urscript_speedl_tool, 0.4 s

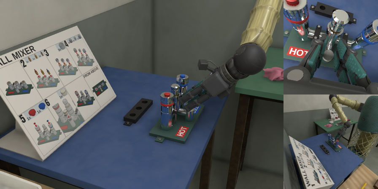R 145 458 863, -64 71 31, 44 0 90, 24. Camera 1390, -1 45 89, 100 1 0

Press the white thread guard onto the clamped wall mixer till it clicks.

speedl(in_tool([0.000, 0.000, 0.000, 0.00, 0.00, 0.00]), a=5)
rq_move(175)
